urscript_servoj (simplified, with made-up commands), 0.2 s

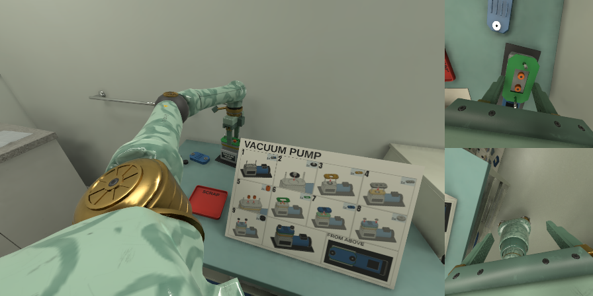R joints 118 39 -103 112 -108 101 -141, 448 -157 1024, 0 0 -100, 0 -100 0, 110. L joints 114 79 -110 59 128 -105 -41, 421 674 970, 0 1 -100, 81 59 1, 58. Torso joints 298. Base. Head 67 33. Camera 117 82 1354, 33 77 -55, 92 -39 0
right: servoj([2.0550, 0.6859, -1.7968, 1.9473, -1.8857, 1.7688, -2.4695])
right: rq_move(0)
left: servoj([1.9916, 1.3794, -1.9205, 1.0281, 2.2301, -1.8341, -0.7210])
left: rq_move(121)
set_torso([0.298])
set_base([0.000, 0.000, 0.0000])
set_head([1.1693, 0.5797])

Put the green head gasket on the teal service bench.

right: servoj([2.0554, 0.6875, -1.7966, 1.9492, -1.8858, 1.7687, -2.4692])
left: servoj([2.0250, 1.3783, -1.9017, 1.0233, 2.2425, -1.9028, -0.6918])
left: rq_move(140)
set_base([0.000, 0.000, 0.0002])
